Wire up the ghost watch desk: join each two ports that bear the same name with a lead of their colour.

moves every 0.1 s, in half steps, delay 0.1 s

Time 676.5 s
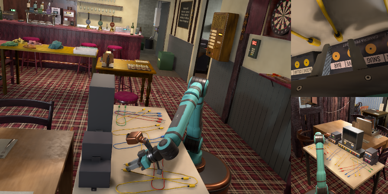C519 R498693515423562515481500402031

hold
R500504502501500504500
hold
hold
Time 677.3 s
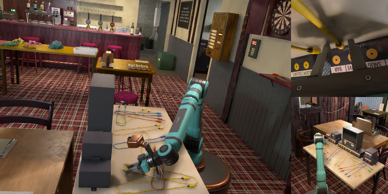C519 R498696515420558515481500402031

R500494502
hold
hold
R500496502500500500469
hold
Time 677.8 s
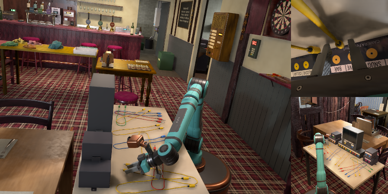C519 R498696515420558515481500402031

hold
hold
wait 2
R498478502500498500500
R495460503500494500500
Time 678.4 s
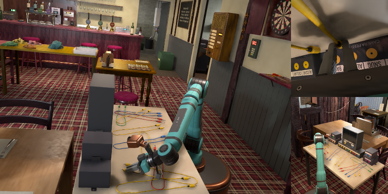C519 R498696515420558515481500402012

R478446503500484500500
R462448504498470500500
R449466503498462500500
R446482503498458500500
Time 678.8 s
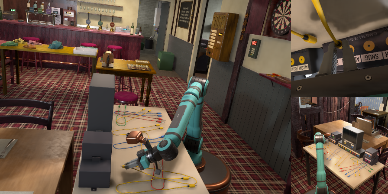C519 R495690515419558511487501401012

R453494502498462500500
R464500502500470500500
R478500503500480502500
hold
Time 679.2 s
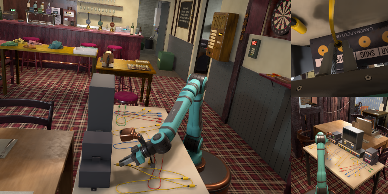C519 R488689515419558494507500400012

hold
R500496502
hold
hold
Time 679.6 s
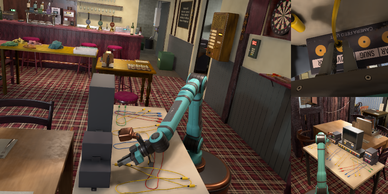C519 R486689515419558490512500401012

R496496501
R490496500
R485496499
R481496498
R479496498498500500500
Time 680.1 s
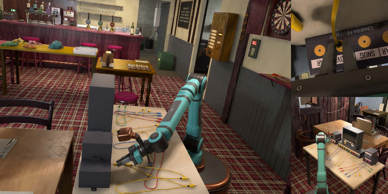C519 R485689515419558490512500401012

R477496499
hold
hold
hold
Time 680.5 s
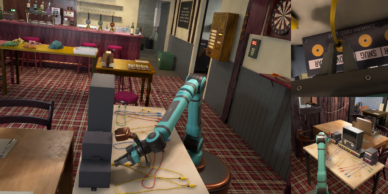C519 R482689514419558490512500401012

hold
R490496500499500506500
R483496497498502509500
R481496498
R484496499
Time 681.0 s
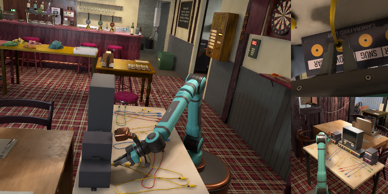C519 R481689514418556491511500401012

R485496499499500506500
hold
hold
hold
hold
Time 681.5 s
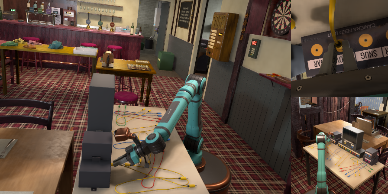C519 R481689514418556492510501401012

R496494501498498502500
R507494503500500500500
hold
R507494503
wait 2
